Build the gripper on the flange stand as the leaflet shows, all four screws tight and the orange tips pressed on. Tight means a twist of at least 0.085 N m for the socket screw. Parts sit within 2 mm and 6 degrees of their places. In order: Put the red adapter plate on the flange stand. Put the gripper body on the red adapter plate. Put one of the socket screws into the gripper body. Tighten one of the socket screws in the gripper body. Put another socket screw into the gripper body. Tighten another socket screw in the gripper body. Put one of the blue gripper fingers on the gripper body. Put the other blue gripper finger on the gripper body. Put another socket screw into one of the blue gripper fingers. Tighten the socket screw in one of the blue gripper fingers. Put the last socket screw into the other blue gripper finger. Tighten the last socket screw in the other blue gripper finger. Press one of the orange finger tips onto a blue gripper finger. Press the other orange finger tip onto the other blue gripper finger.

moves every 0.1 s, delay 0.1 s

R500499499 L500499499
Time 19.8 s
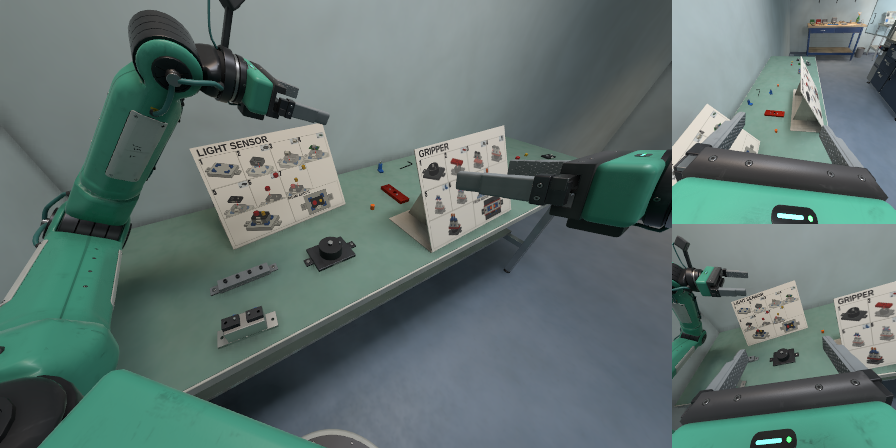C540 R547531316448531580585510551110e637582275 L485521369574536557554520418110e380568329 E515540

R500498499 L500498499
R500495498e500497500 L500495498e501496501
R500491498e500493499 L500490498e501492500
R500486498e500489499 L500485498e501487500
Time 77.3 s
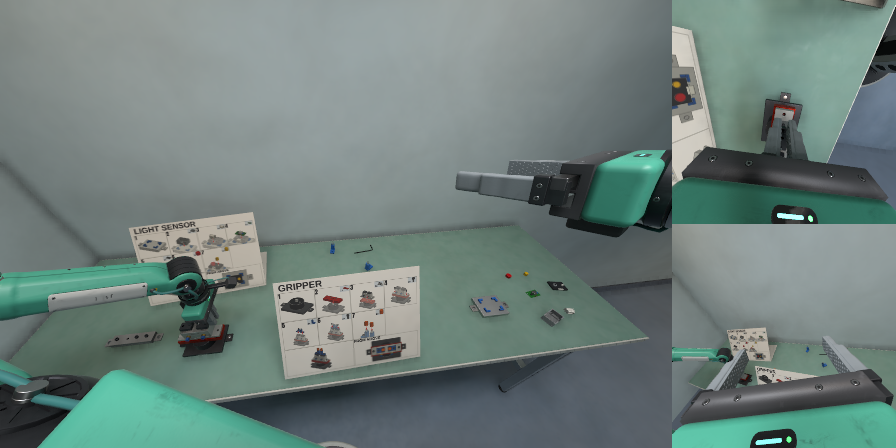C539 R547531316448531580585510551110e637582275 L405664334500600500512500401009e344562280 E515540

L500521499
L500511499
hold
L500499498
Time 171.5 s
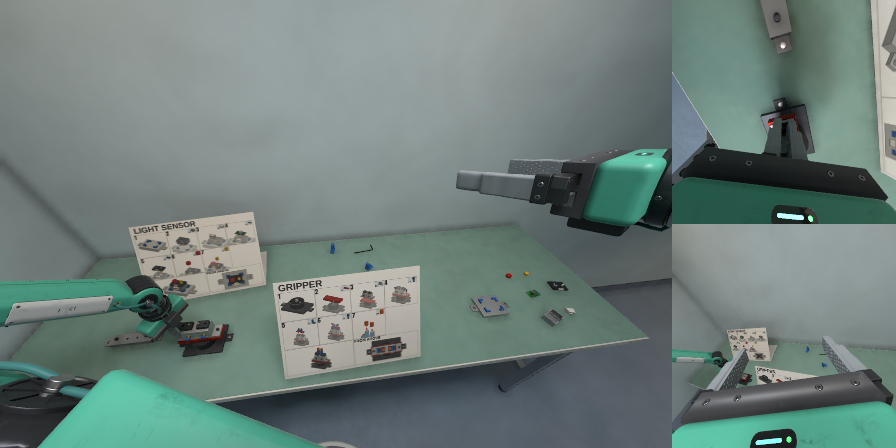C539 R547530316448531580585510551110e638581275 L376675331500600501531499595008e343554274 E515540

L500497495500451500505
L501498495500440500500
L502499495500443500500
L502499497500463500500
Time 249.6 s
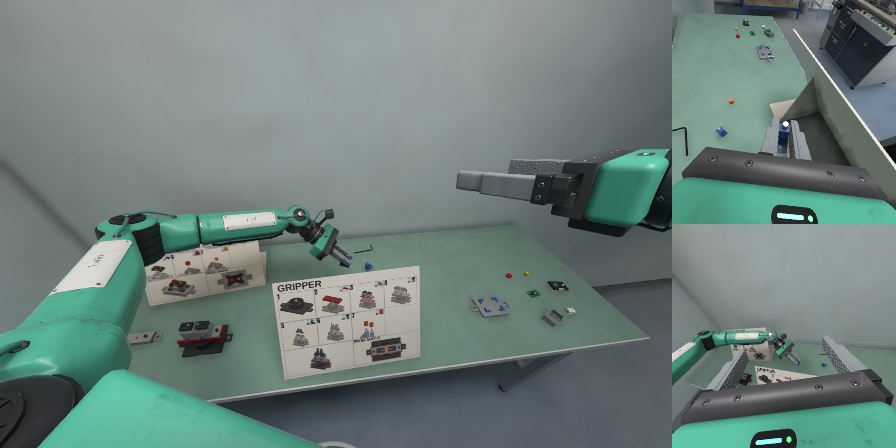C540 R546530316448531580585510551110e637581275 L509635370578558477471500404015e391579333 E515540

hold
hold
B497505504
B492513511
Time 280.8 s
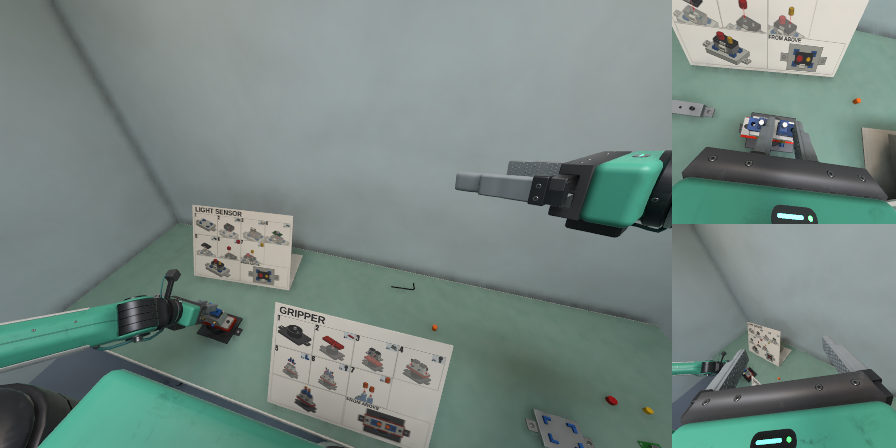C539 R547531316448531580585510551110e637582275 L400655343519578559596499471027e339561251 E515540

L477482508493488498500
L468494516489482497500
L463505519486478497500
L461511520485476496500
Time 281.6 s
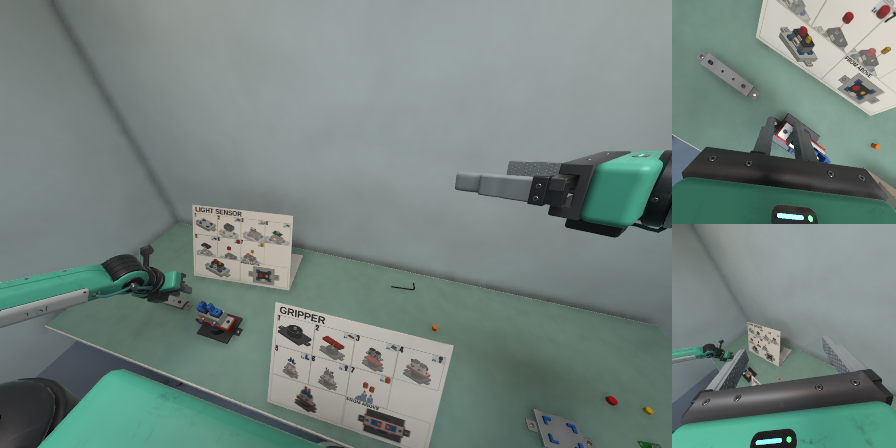C539 R547531316448531580585510551110e638582275 L375654354502593537597489524027e340558259 E515540

L465518516486476497500
L466520515485476497500
L469522514485477497500
L475524511487479497500
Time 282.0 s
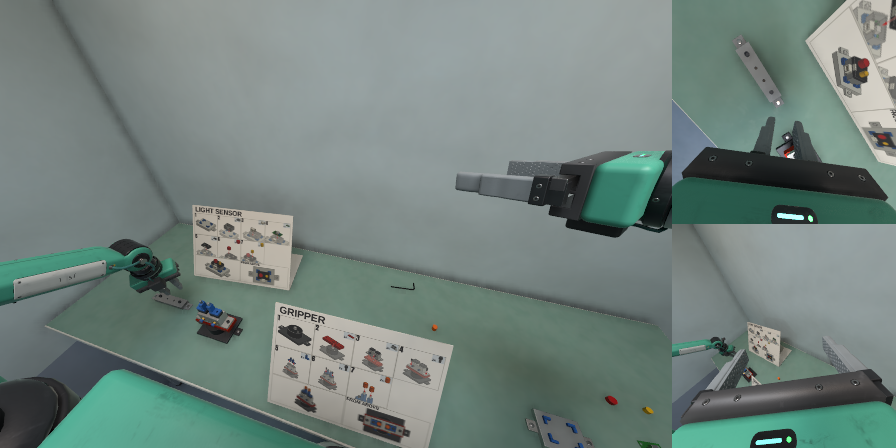C539 R547531316448531580585510551110e638582275 L360662361498599516581492558027e343560274 E515540

L483524507490482498500
L490522502494490499500
L496519500498496500500e508504519
L499511499
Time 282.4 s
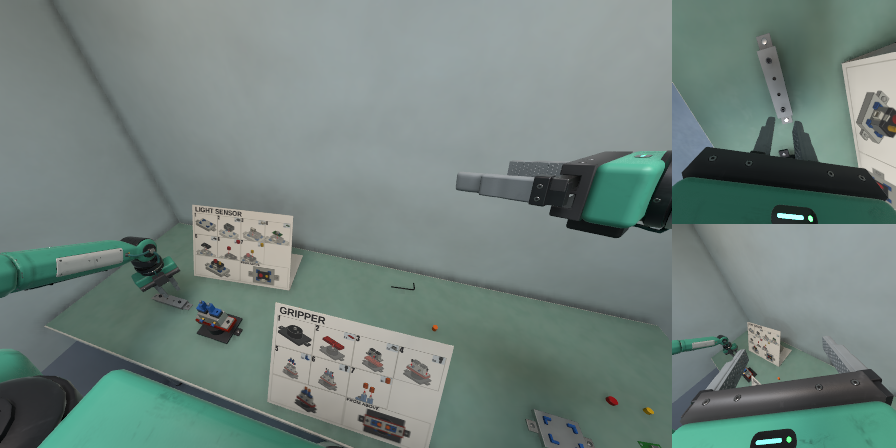C540 R547531316448531580585510551110e638582275 L352672364500600500565500576027e348563288 E515540

L500502500
hold
hold
L500513500500501501500
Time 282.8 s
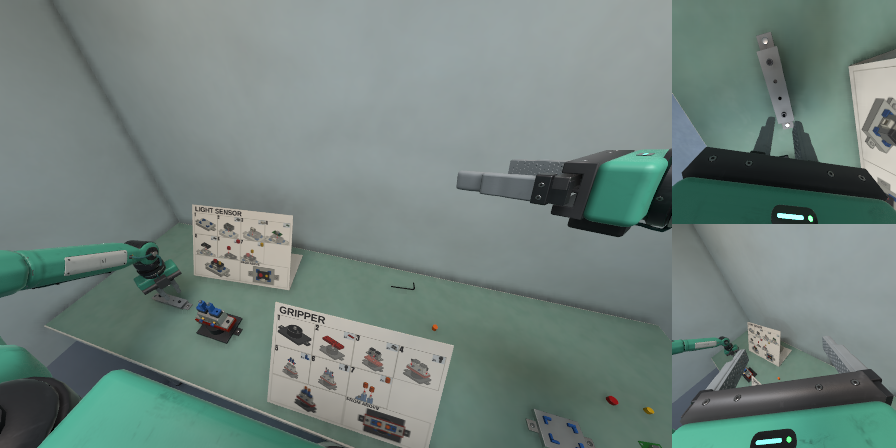C540 R547530316448531580585510551110e638582275 L351675364500600500564500577027e349563291 E515540

L499525501500502501500
L499524501
L500514500
L501508499
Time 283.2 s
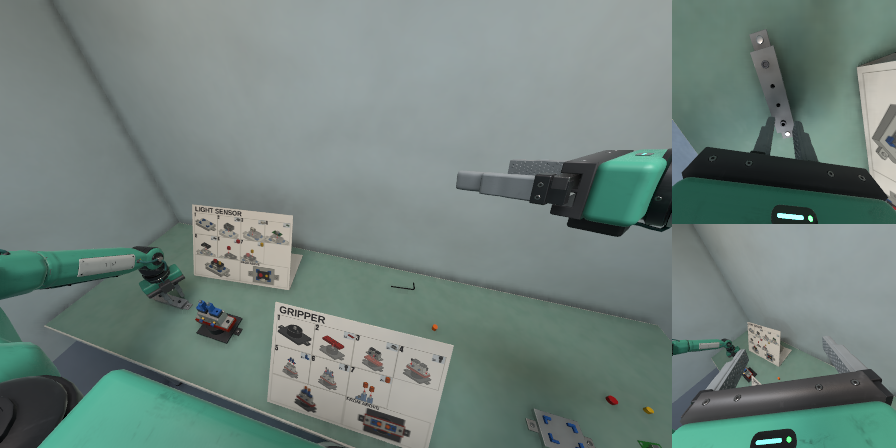C540 R547530316448531580585510551110e638582275 L350683365499600500565501576027e351566295 E515540

L500506498
hold
hold
L501499499
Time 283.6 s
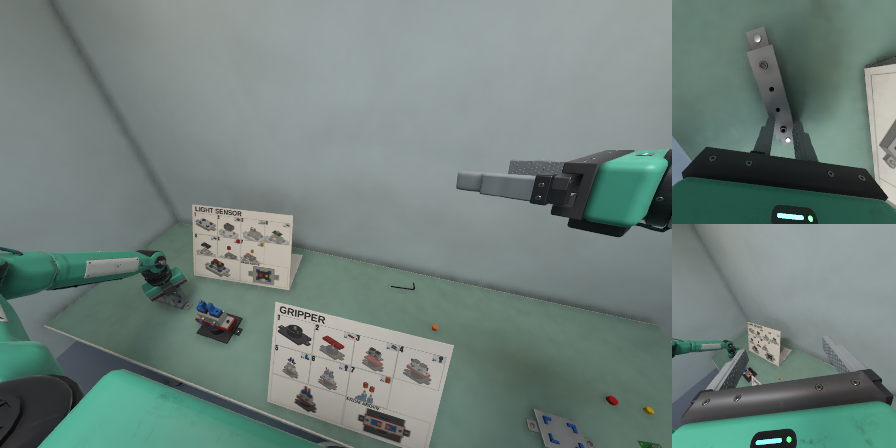C539 R547530316448531580585510551110e638582275 L350686365499600500565500576027e352567297 E515540

hold
L501499499500500500473
hold
hold
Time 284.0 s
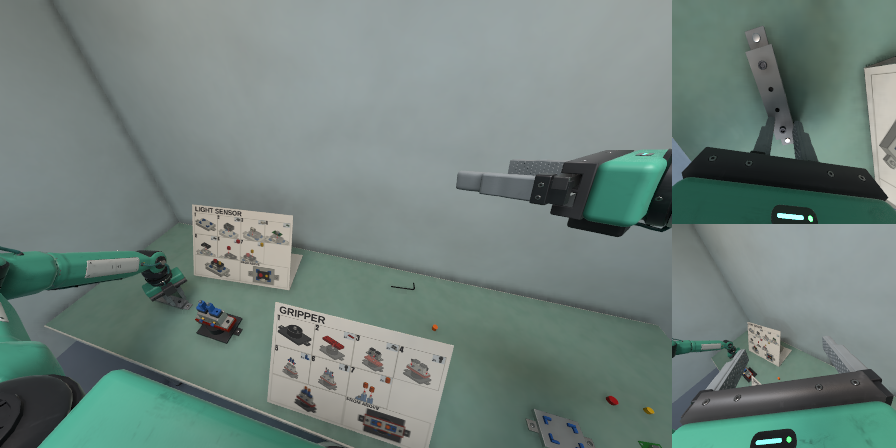C540 R547530316448531580585510551110e638582275 L351687365499600500565501576016e352567297 E515540

hold
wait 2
L501492498
L501485498
L500477499
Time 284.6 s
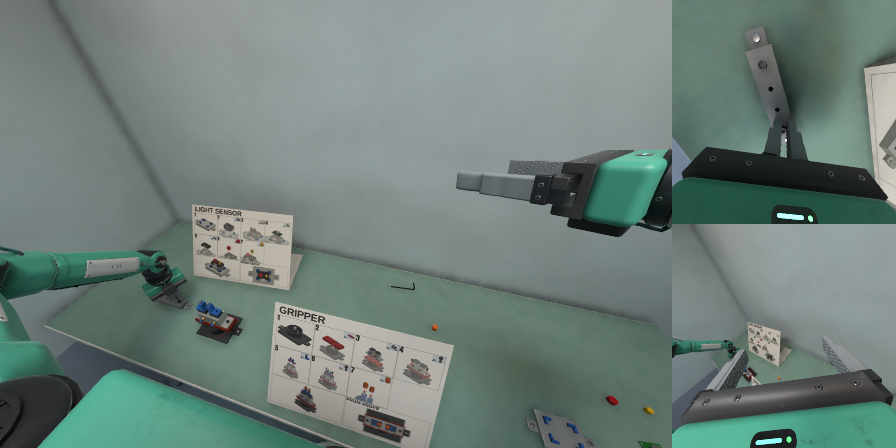C540 R547530316448531580585510551110e638582275 L351686365499600500565501576008e352567297 E515540

L501470498
L507461495500496500500
L514455492500492500500
L527457485500488499500
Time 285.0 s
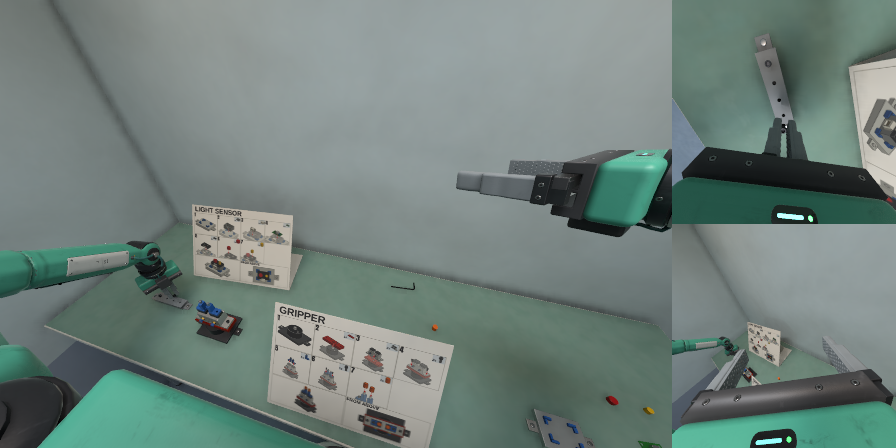C540 R547530316448531580585510551110e638582275 L352674364499600500564500577008e348563289 E515540

L538462479500486499500
L546468475500485500500
L549473474500485500500
L548479475499486499500
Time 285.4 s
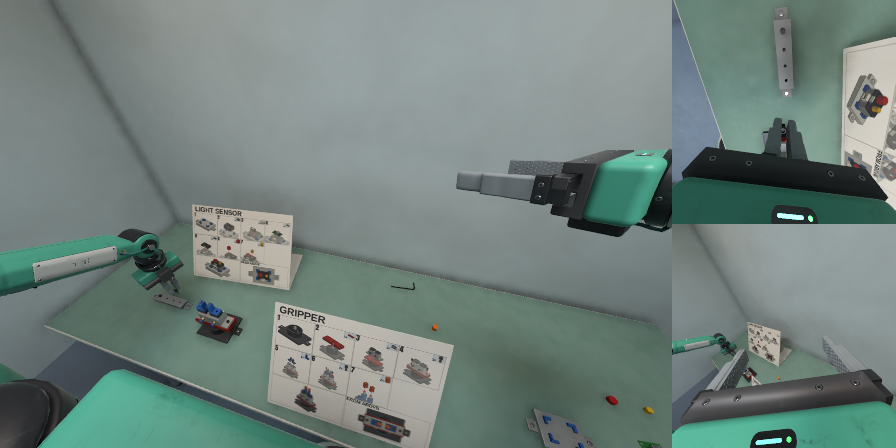C539 R547530316448531580585510551110e638582275 L365658357500600501548499588008e344560277 E515540

L544484476499488499500
L536493480499491499500
L529502483500494500500
L517509490500497500500
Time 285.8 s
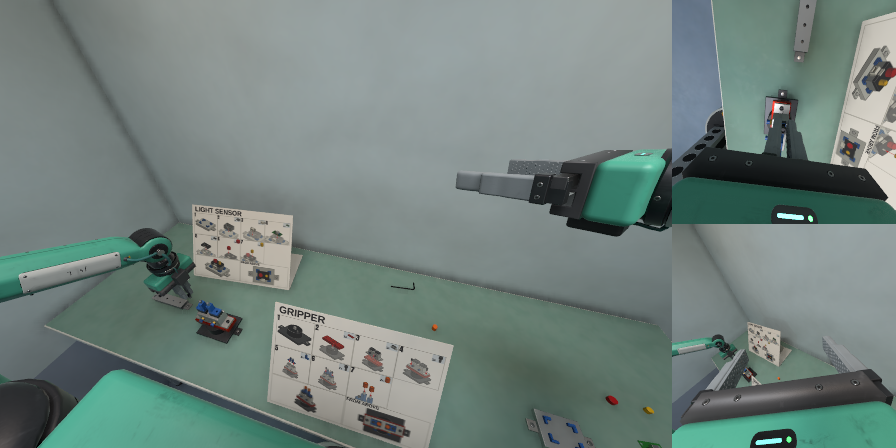C539 R547530316448531580585510551110e637582275 L383652348500600501532499595008e342559273 E515540

L507510496
L501507499
hold
L501499498
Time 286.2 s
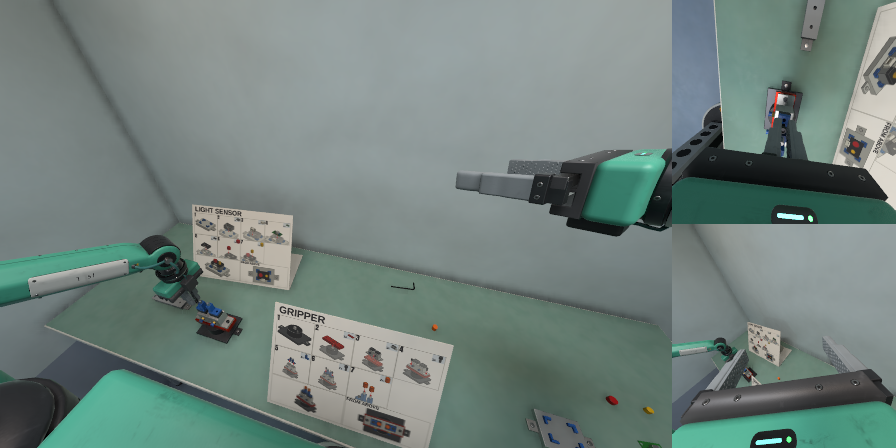C540 R547530316448531580585510551110e637582275 L387655346500600500529500596008e343560275 E515540

hold
hold
hold
L500500500
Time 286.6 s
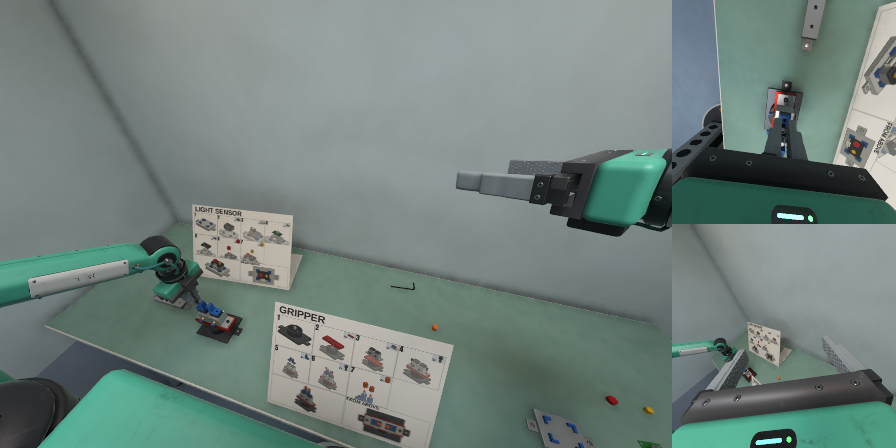C539 R547530316448531580585510551110e637582275 L387655346500600500529500596008e343560275 E515540

L500502500500499500500
L501504500
L501505499501499500500
L501504499
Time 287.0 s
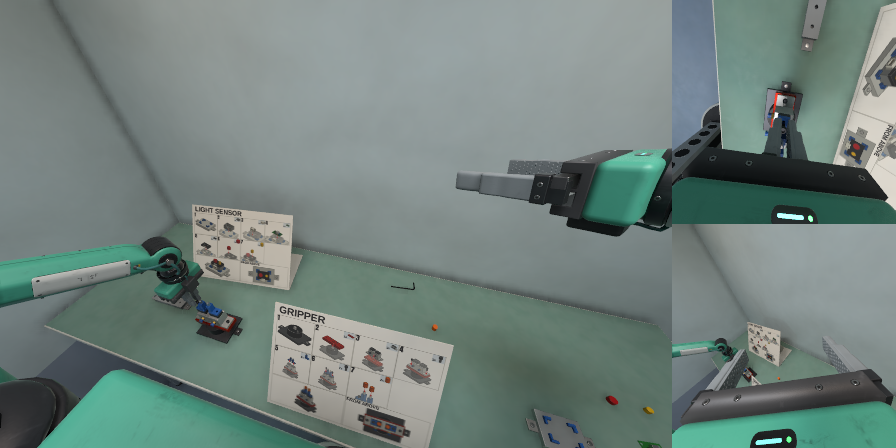C539 R547530316448531580585510551110e637582275 L387657347500600500528500596008e343560276 E515540

L501503498
L501503499
L500503499
L500503499
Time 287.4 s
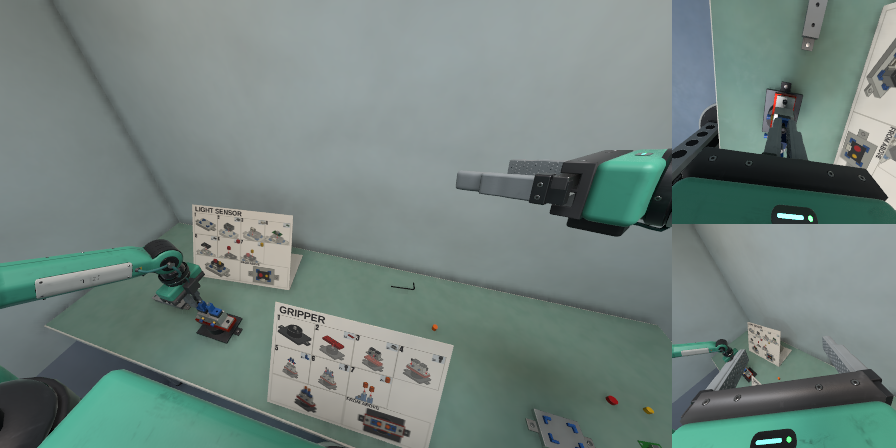C539 R547530316448531580585510551110e637582275 L387659347500600501528499596008e343560277 E515540

L501503499
L501502499
L500502499
L500502498
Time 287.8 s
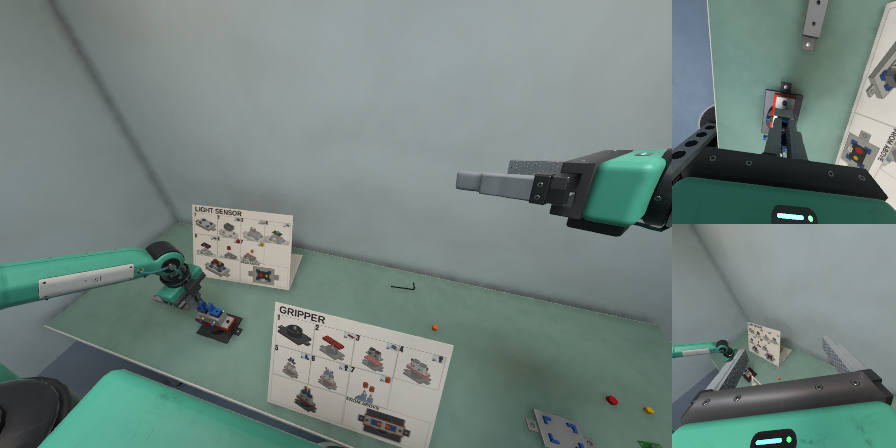C539 R547530316448531580585510551110e637582275 L387661347500600501528499596008e343560277 E515540

hold
hold
hold
L501501499500517500500
L502501500500535500500
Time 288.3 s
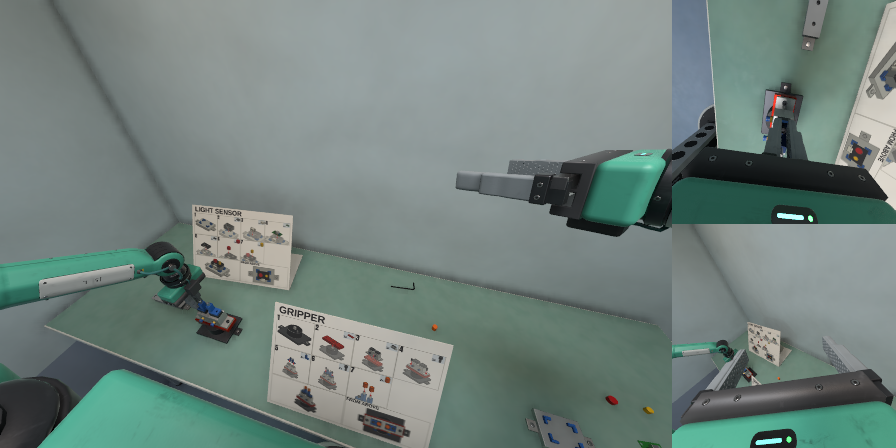C539 R547530316448531580585510551110e637582275 L387661347500600501530499595008e343560278 E515540

L502501500500543500500
L502501500500541500500
L502501499500526500500
L501501499500510500500
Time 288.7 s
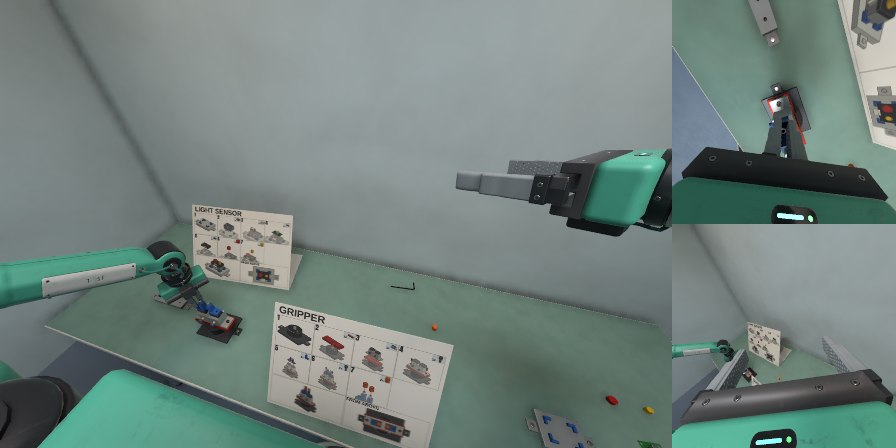C539 R547530316448531580585510551110e637582275 L388661348500600501577499564008e344560279 E515540

hold
hold
L500501497500477500514
L499501496500454500505
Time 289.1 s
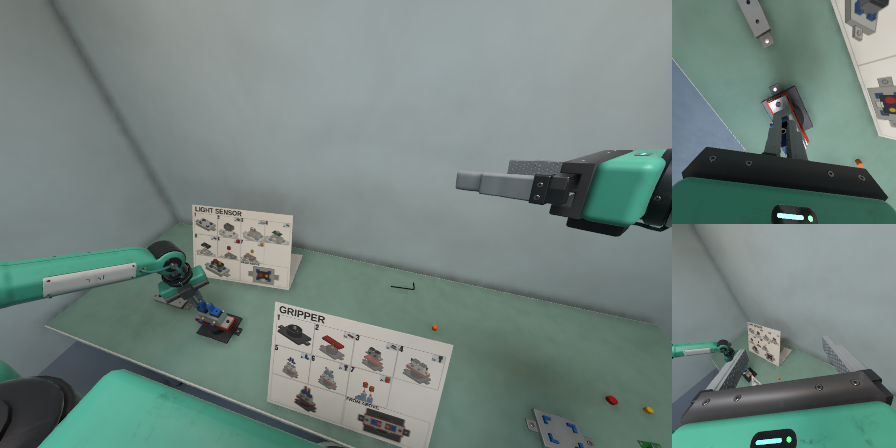C539 R547530316448531580585510551110e637582276 L388661348500600501577499564008e344560279 E515540

L499500496500444500500
L499498496500443500500
L500498495500442500500
L501499495500446500500
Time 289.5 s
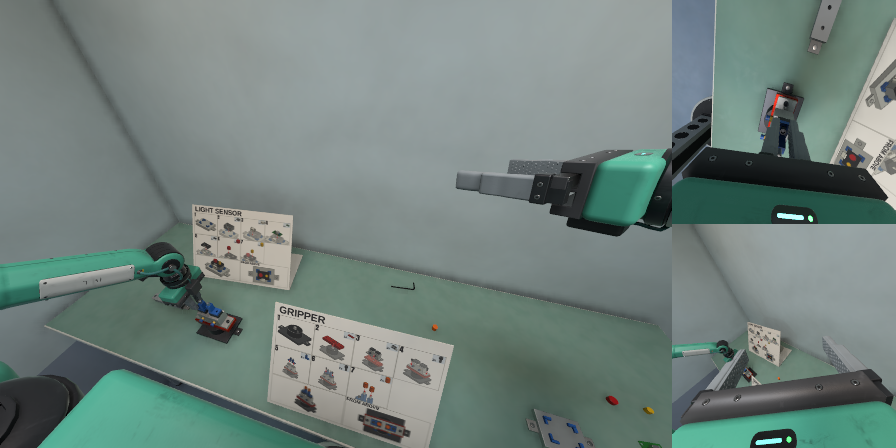C540 R547530316448531580585510551110e637582275 L387661346500600501507499600013e344560278 E515540

L501499497500465500500
L501499498
hold
hold
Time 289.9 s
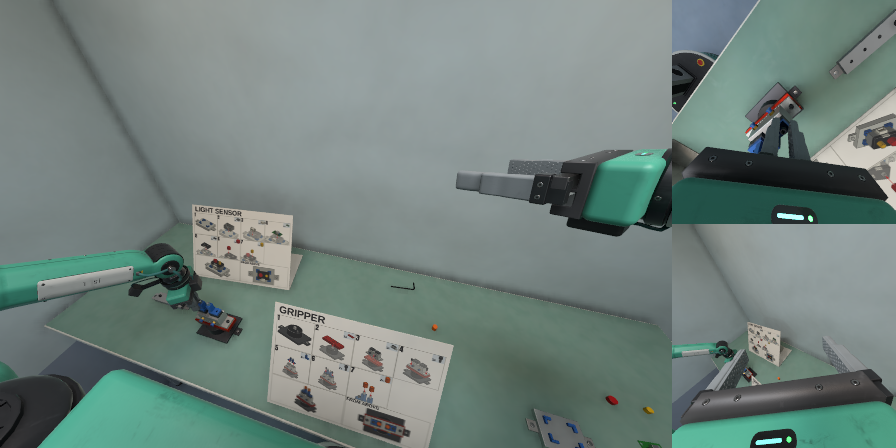C539 R547530316448531580585510551110e637582275 L387661345500600501466499594013e343560277 E515540

L500499500500523500487
L500498502500546500500
L501498502500557500500
L502498502501558500500
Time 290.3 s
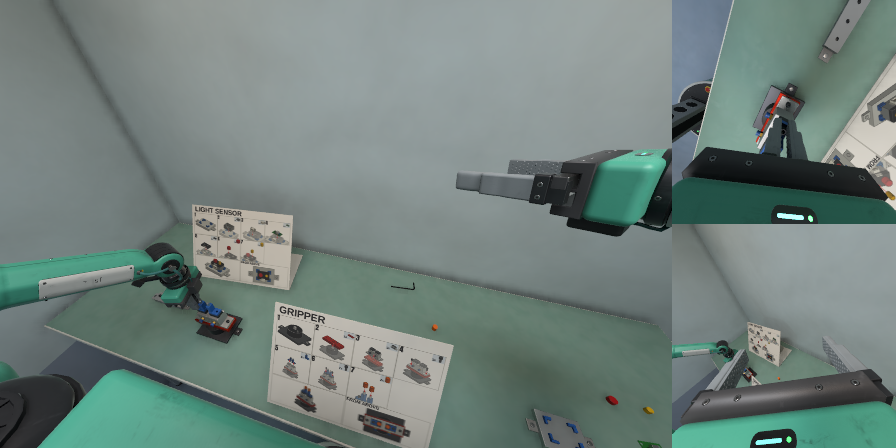C539 R547530316448531580585510551110e637582275 L387661346500600501508499600008e344560278 E515540

L502498502501558500500
L503498502500554500500
L502498500500534500500
L502498499501513500500
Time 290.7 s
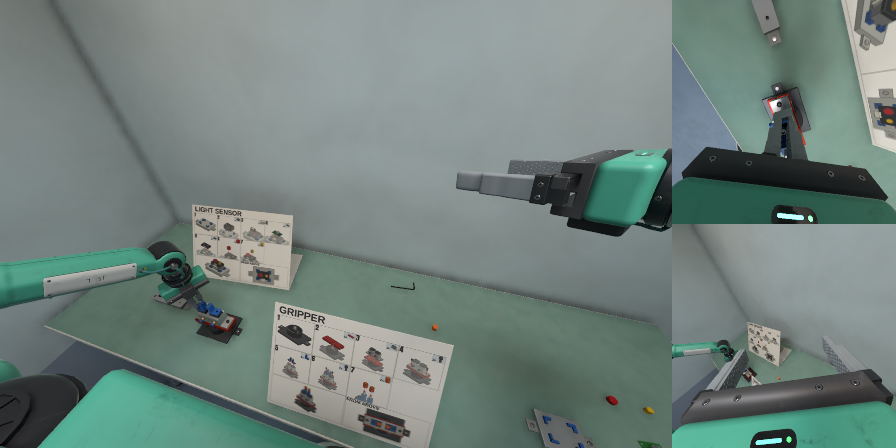C539 R547530316448531580585510551110e637582275 L388661348500600500576500565008e344560279 E515540

L501499499500499500500
hold
hold
hold
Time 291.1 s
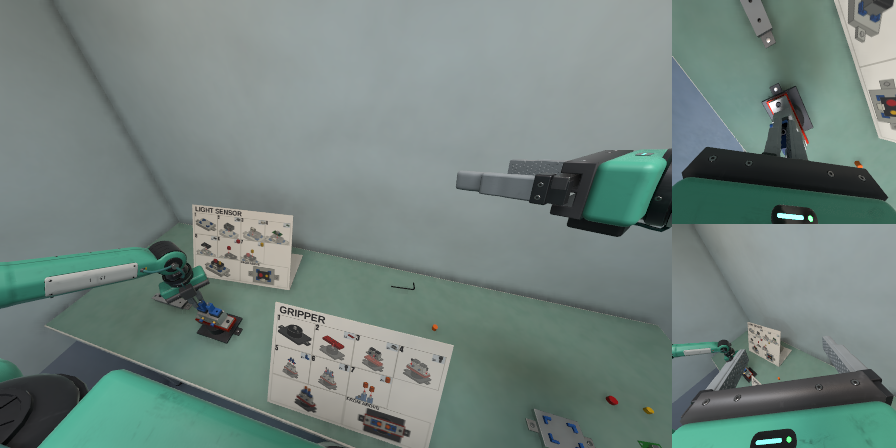C539 R547530316448531580585510551110e637582275 L388661348500600500578500563008e344560279 E515540

hold
L500499498500477500514
L499498497500454500505
L499498496500444500500
L500499495500444500500
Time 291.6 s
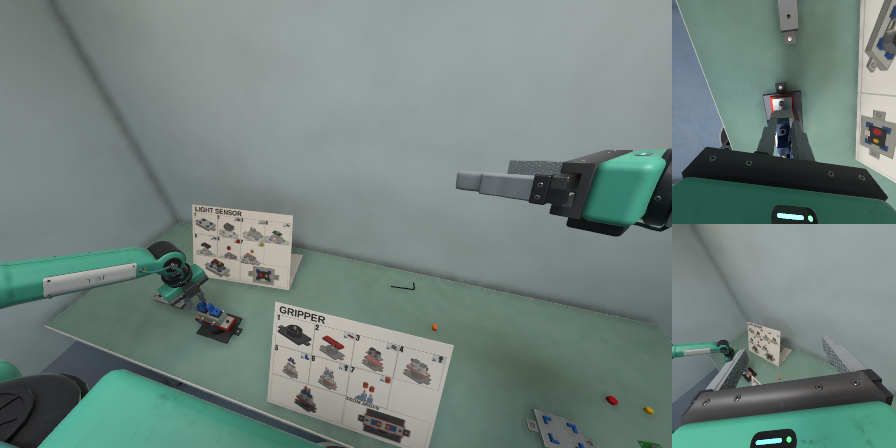C540 R547530316448531580585510551110e637582275 L387661347500600500545500589013e344560279 E515540

L500499495500443500500
L501499496500447501500
L501499497500467501500
L501499498500487500500
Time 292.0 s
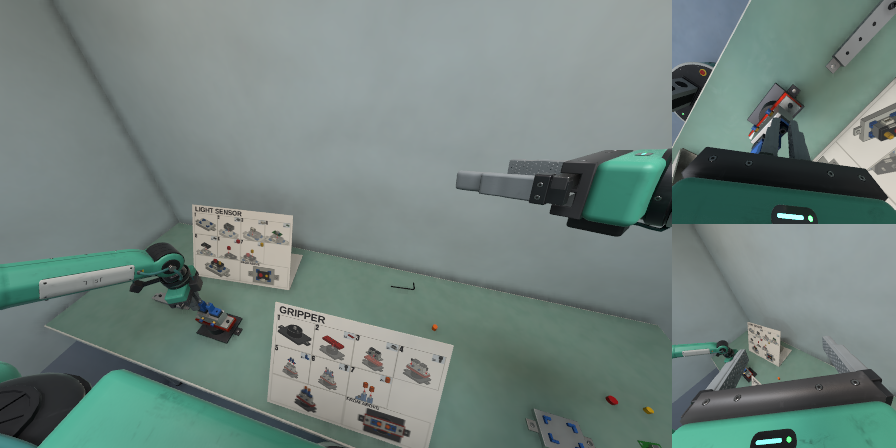C539 R547530316448531580585510551110e637582275 L387661346500600500470500596013e344560278 E515540

hold
hold
L500499500500524500487
L500499502500547500500
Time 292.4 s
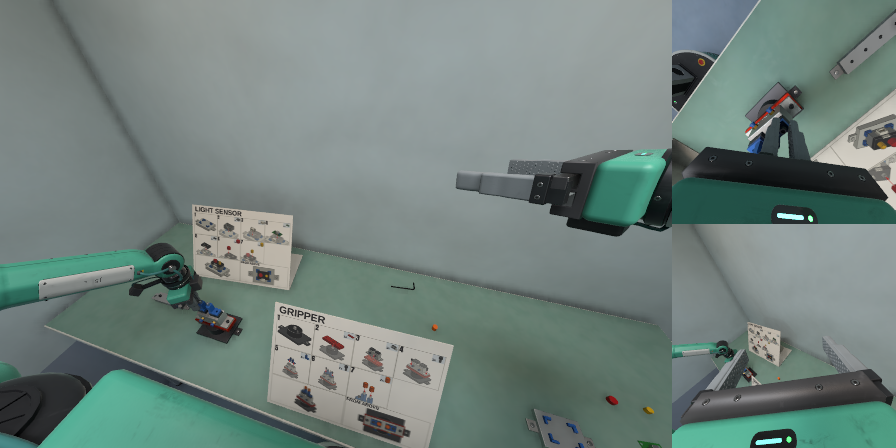C539 R547530316448531580585510551110e637582275 L387661346500600500469500595013e344560278 E515540

L501499502500557500500
L502498502501557500500
L502498502501557500500
L503498502500554500500
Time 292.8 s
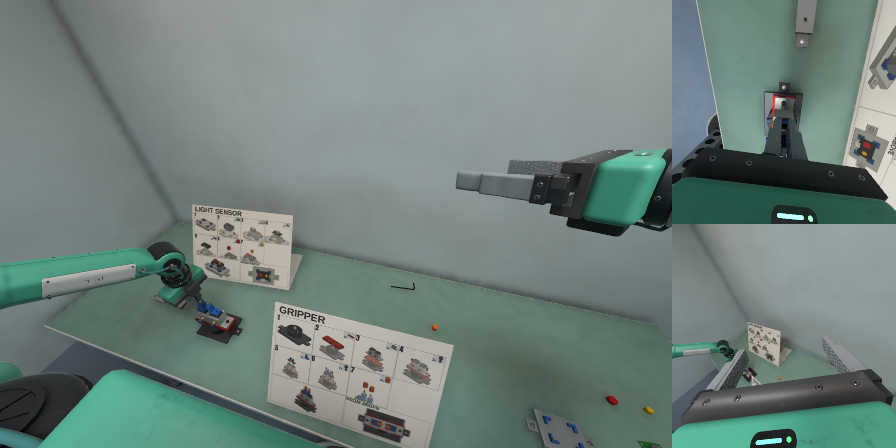C540 R547530316448531580585510551110e637582275 L387661347500600501547499588008e344560278 E515540

L502498501500535500500
hold
hold
L501499499500500500500
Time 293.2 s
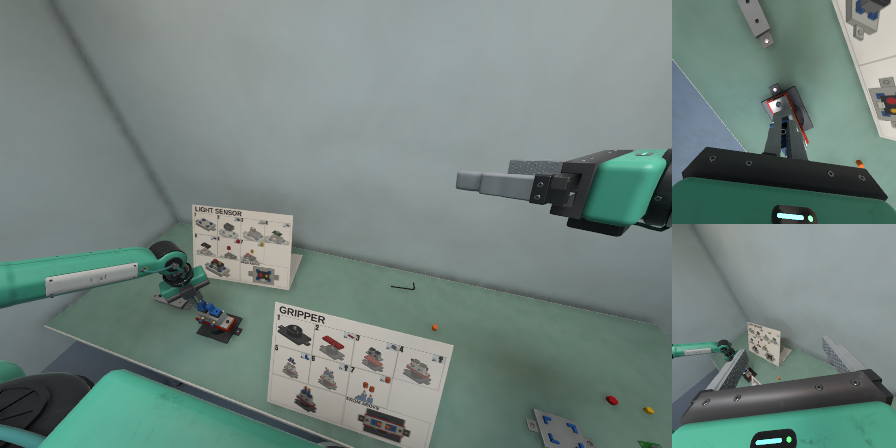C539 R547530316448531580585510551110e637582275 L388661348500600500579500562008e344561279 E515540

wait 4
L500499497500477500514
L499499496500453500505
L499499495500442500500
L499498495500442501500
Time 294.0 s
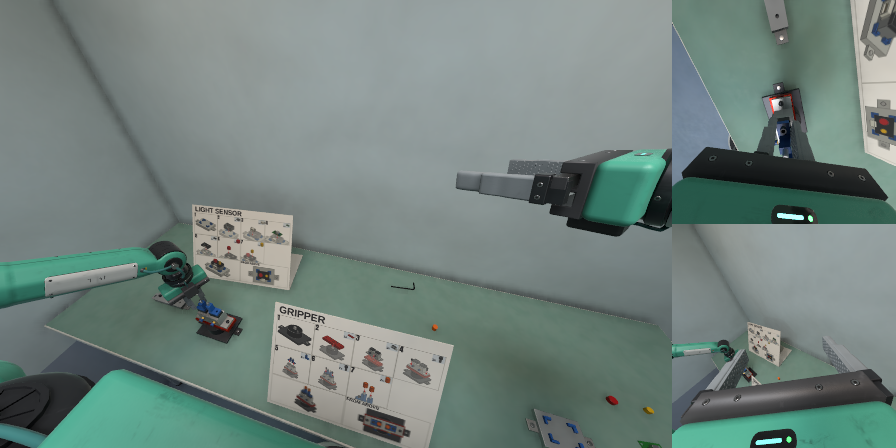C539 R547530316448531580585510551110e637582275 L388661347500600500555500583013e344560279 E515540

L500498495500442501500
L501499495501446500500
L501499496501466500500
L501499498500487500500
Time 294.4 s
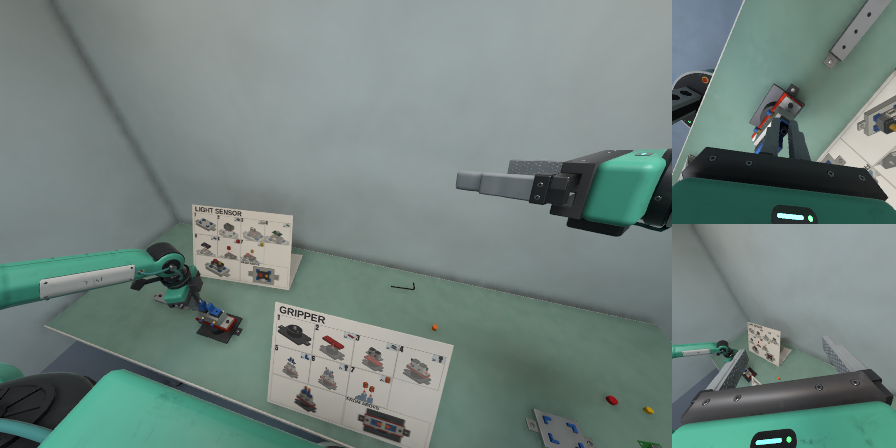C539 R547530316448531580585510551110e637582275 L387661346500600501477499597013e344560278 E515540

hold
hold
L500499500500523500486
L500499502500546500500
